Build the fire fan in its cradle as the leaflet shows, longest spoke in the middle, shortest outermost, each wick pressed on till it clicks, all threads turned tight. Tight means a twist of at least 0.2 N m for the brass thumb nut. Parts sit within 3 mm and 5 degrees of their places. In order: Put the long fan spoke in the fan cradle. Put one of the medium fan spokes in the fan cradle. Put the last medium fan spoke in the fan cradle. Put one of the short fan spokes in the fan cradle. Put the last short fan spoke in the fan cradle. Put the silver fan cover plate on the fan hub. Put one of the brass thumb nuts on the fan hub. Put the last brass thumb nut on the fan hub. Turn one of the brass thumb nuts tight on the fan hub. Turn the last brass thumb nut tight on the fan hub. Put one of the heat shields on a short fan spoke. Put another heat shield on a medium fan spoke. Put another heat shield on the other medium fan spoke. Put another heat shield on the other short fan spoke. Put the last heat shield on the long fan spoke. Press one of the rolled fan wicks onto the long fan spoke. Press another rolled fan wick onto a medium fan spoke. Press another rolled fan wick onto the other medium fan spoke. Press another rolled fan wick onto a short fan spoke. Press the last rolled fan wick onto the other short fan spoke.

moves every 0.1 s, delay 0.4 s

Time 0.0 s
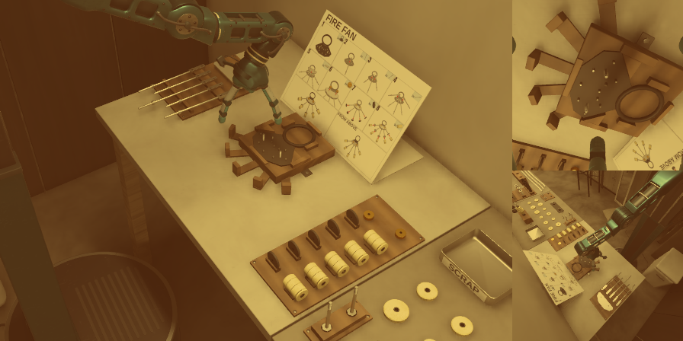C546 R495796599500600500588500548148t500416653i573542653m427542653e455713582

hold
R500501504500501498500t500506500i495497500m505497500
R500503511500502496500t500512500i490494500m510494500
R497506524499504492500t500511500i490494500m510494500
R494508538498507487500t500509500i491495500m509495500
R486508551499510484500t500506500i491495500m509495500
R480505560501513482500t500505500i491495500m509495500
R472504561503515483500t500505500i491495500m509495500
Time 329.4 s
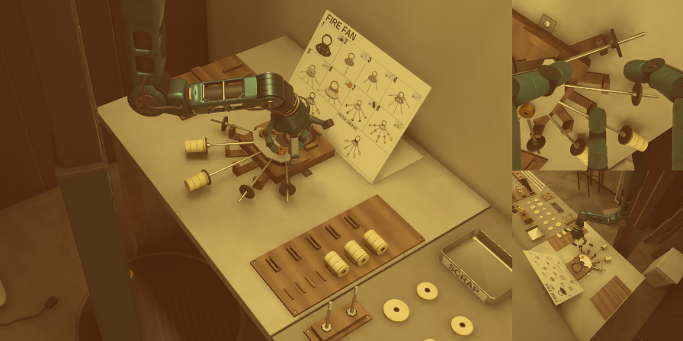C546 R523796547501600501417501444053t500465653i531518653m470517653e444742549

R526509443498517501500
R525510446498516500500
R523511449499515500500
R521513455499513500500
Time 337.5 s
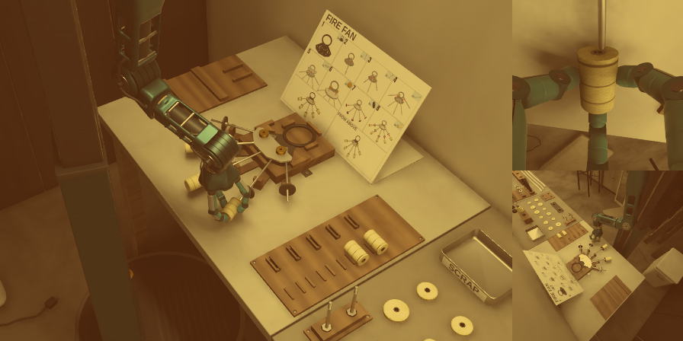C546 R482820530522597489549480415034t500475652i522513652m478513652e430740562

Ri483489492
R502500501499499500500i483488492
R504500502499498500500i483488491m515491493
R505500503i483488491
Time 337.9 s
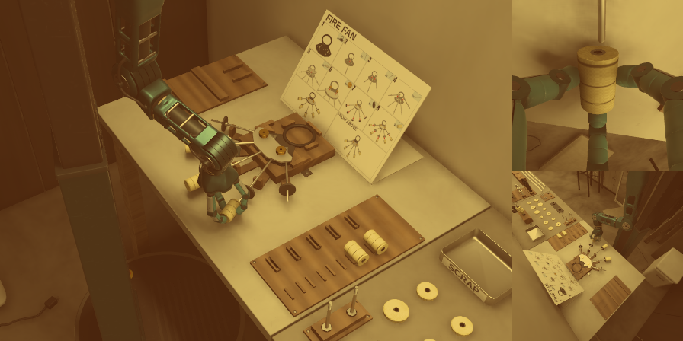C546 R482820530522597489549480415034t500475652i522513652m478513652e431740562

R504500504i483488491
R503500505i483488491
R503500506i483488491
R503500506i483488491
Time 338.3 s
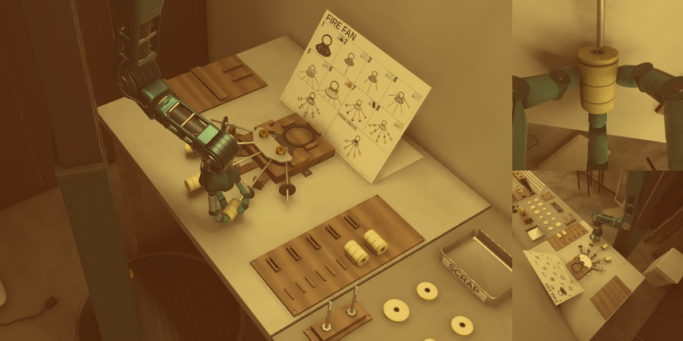C546 R483820530522597489550479416034t500475652i522513653m478513652e430740561

R503500505i483487491
R502499505i483487491
R503499505i483487491
R503500505i483487491
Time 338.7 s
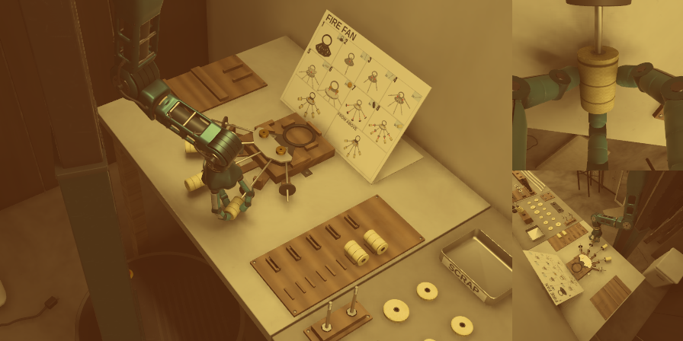C546 R485820532522597489550479416034t500475652i522513653m478513652e429740560

R503500505i483487491
R503500506i483487491
R503500506i483487491
R502500505i483487491
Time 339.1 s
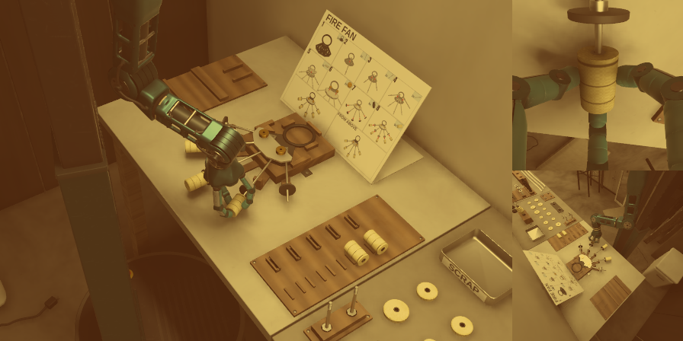C546 R486820535522597489550479416034t500475652i522513653m478513652e429740559

R502500505i483487491
R503500505i484486491
R503500505i484486491
R503500505i484486491
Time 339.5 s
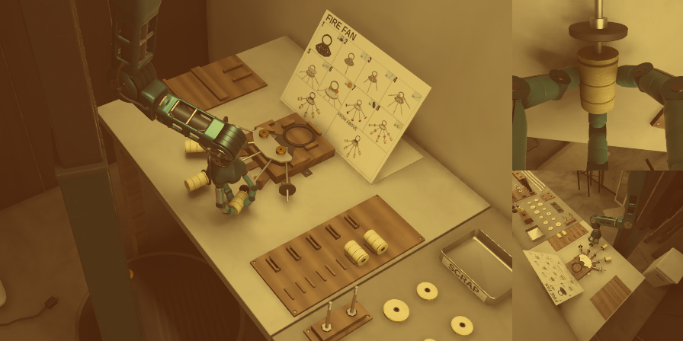C546 R487820537522597489550479416034t500475652i522513653m478513652e428740558

R503499505i484486491
R503499505i484486491
R503500505i484486491
Ri484486491m515491493
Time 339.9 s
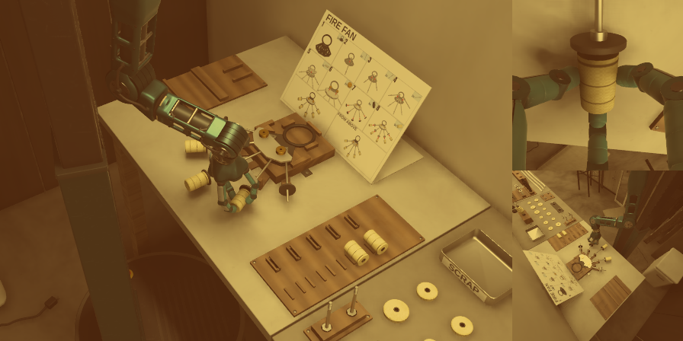C546 R488820539522597489550479416034t500475652i522513653m478513652e428740557

Ri484486491
R501500502i484486491
R500500500t501513495i484486491
R499500499i484486491
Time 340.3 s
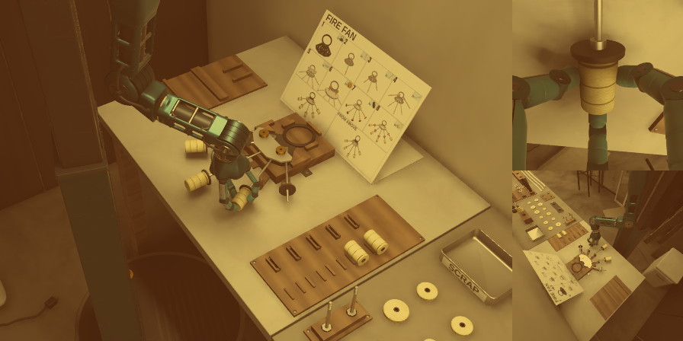C546 R489820540521597488550479416034t500475652i522513652m477513652e427740556

R499500498i484486491
Ri484486491m514492494
Ri484485491
Ri484485491
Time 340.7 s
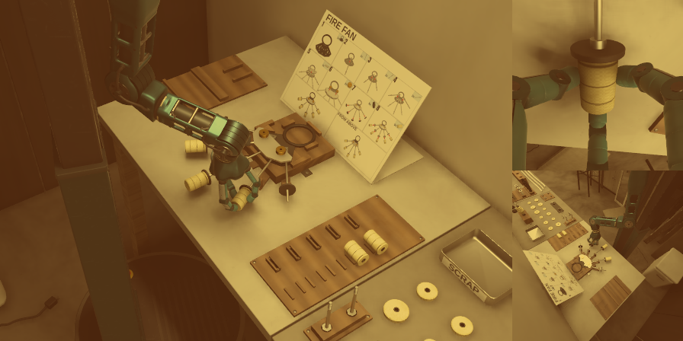C546 R489820539522597489550479416034t500475652i522513652m478513652e428740557

R499500498i484485491
Ri484485490
Rt501513494i484485490
Rt500510496i487489493m510494496
Rt500503499i496496498m503498499
R499499499t500499500i501500500m499500500
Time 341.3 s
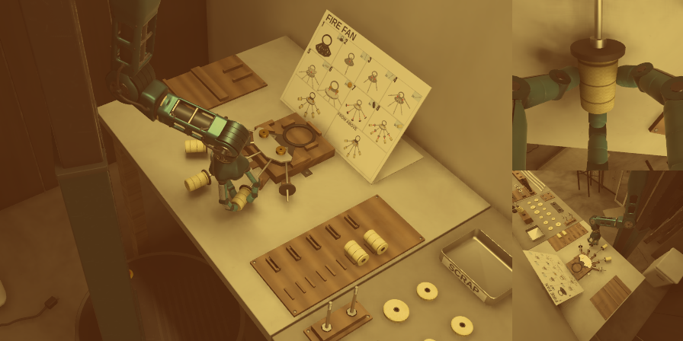C546 R489820539522597489550479416034t500475652i522513652m478513652e428740557

Rt500499500m499501500
Rt500498500i501501500m498501500
R500500500t500498500i502501500m498501500
Rt500495500i505503500m495503500
Rt500494500i506503500m494504500
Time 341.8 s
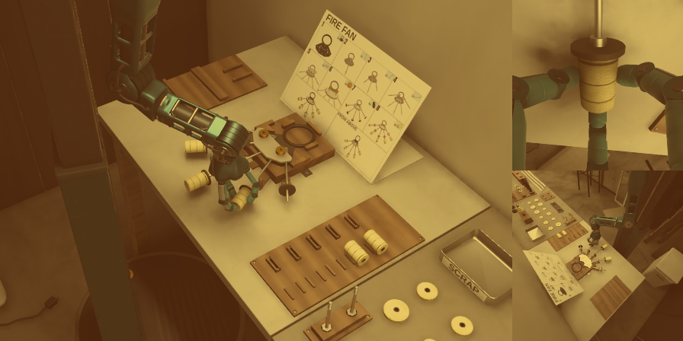C546 R488820539522597489550479416038t500472652i524514653m477513652e428740557

hold
hold
Rt500499500
R500499500
R500496501
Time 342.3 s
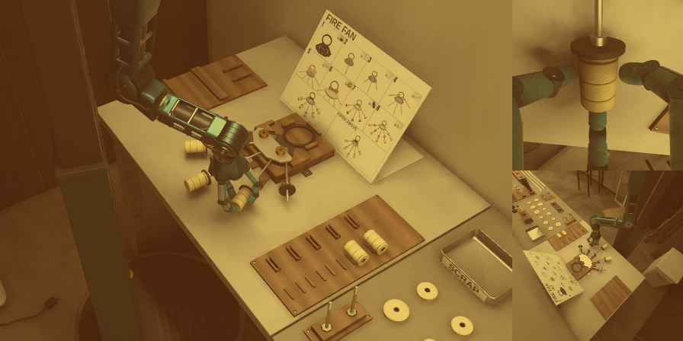C546 R488820539522597489550479416049t500467652i529517653m472516652e428740557

R501486501
R504476501500501498500
R511468498501505497500
R519466495502510497500
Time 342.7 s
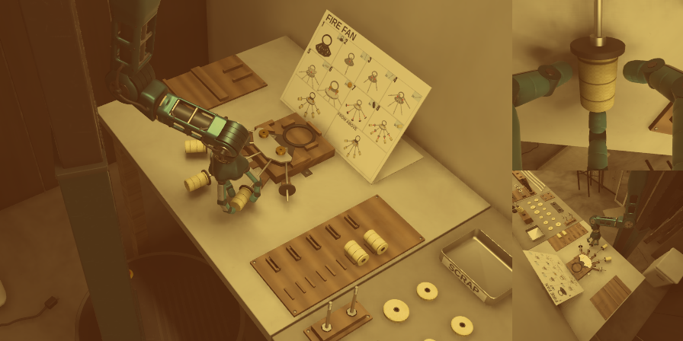C546 R488818539522597489550479416053t500465652i530517653m470517652e427740557

R532471487505521498500
R542481481509531499500
R549489475511539500500
R552493473512543501500
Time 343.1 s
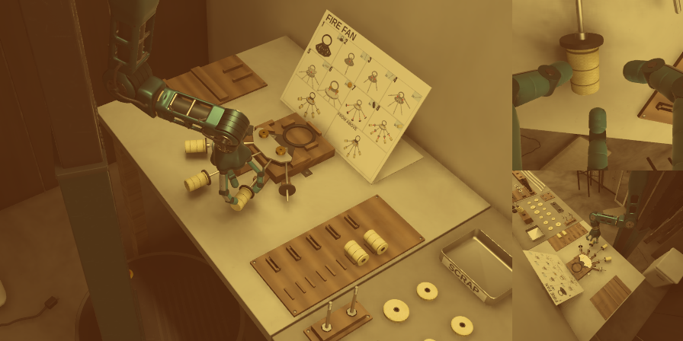C546 R493807538524596488544479413053t500465652i530518653m470517652e427740557

R554496472511545501500
R554498472510546502500
R554499472509547503500
R554499472509547503500
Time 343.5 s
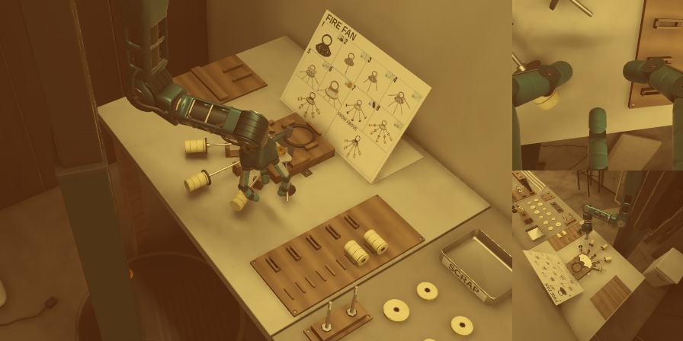C546 R511801529519598491494492400053t500465652i530518653m470517652e443742551

R553500472507546503500
R551501473505544503500
R548502475503542503500
R543502478502538503500
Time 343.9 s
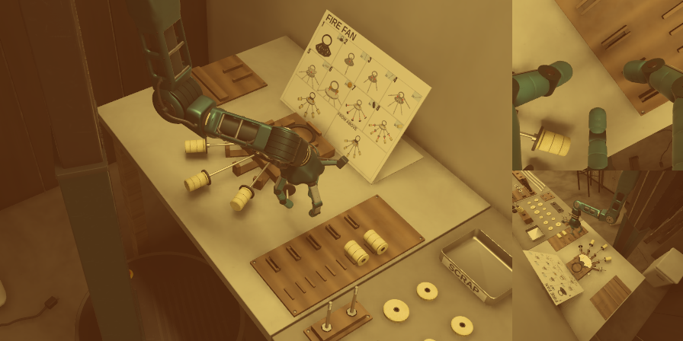C546 R533801517509599496434503425053t500465652i530518653m470517652e460741540

R533505483501529503500
R522507488500519502500
R510506494500509500500
hold
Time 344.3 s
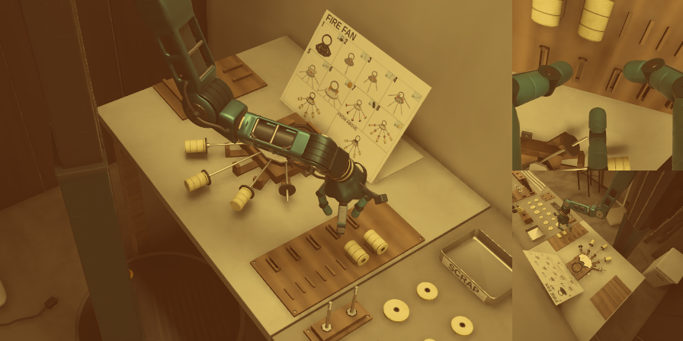C546 R555801506501600500402501481053t500465652i530518653m470517652e476735533

R499501500499500500500
R499500501499500500500
hold
hold
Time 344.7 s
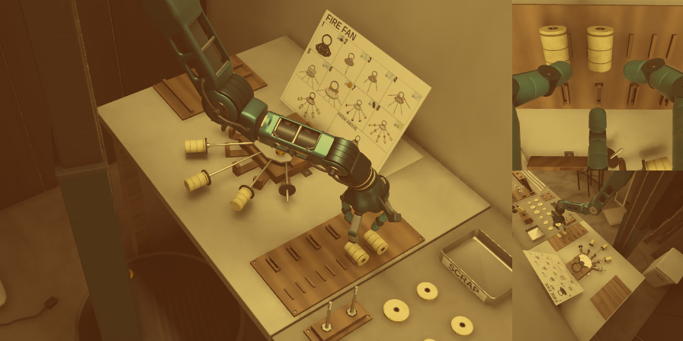C546 R559803504500600501400500493053t500465652i530518653m470517652e483732530

hold
hold
R499501499
hold
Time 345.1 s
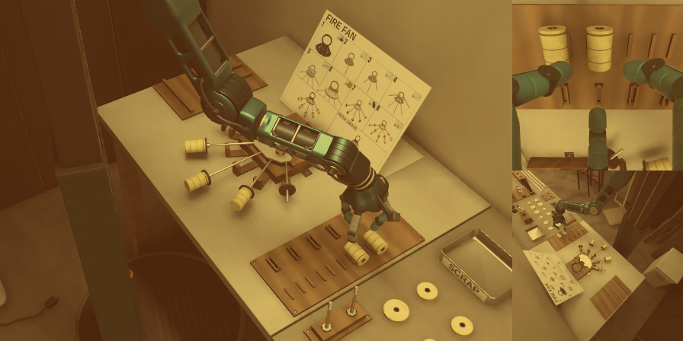C546 R559803504500600500400500493053t500465652i530518653m470517652e483732531

hold
hold
R500502500
R500509500e500509500
R500517500e500518500
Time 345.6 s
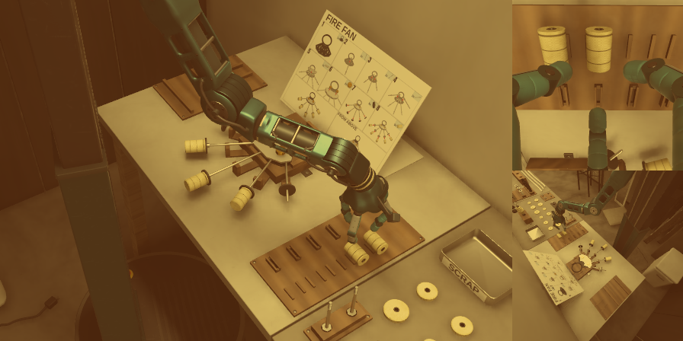C546 R558803504500600500400500493053t500465652i530518653m470517652e483732531

R499521500e500523500
R500518500e500520500
R500511500e500512500
hold
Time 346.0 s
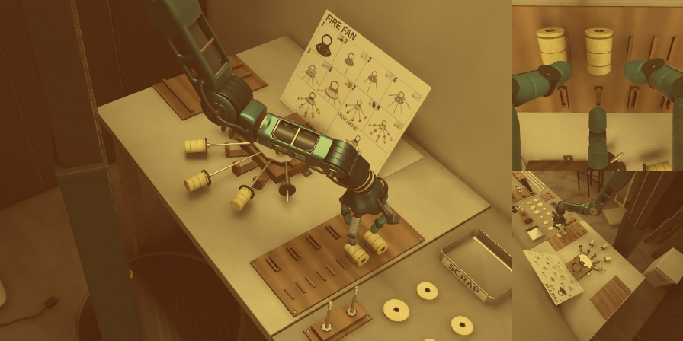C546 R558807504500600500400500493053t500465652i530518653m470517652e483735531

hold
hold
hold
R500510500
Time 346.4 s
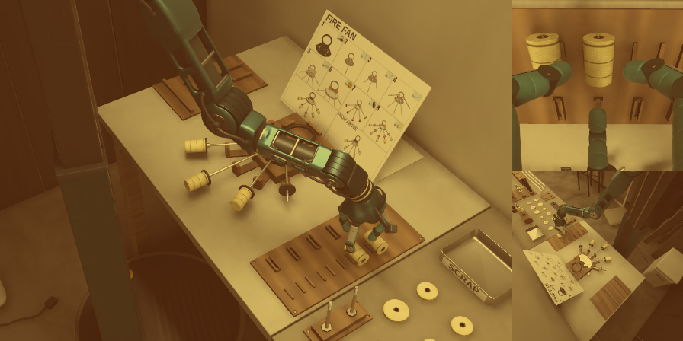C546 R558812504500600500400500493053t500465652i530518653m470517652e483741531

R500519499
R499521499
R500517499
R500515500
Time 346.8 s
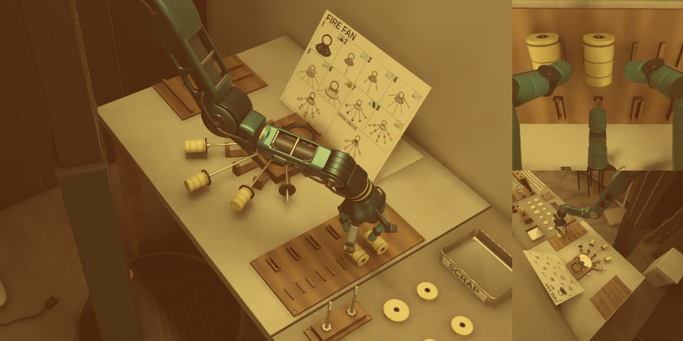C546 R558815504500600500400500493053t500465652i530518653m470517652e483740531

R500513501
R500508501
hold
hold
